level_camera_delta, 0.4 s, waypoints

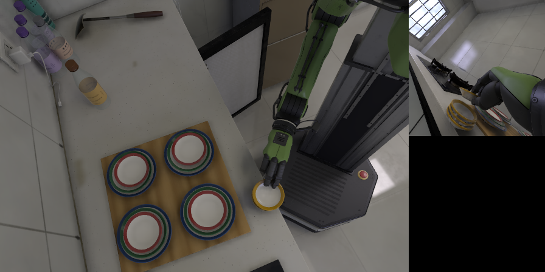R 95 773 210, -31 67 -68, -27 -75 -61, 0, tips 15 41 124, 26 52 125, 6 56 125, -10 44 56. Base. Camera 1254, -10 90 42, 99 11 0

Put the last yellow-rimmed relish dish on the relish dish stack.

R498518496500503500500t501504499i499499499m500498499r500500500 B500500500
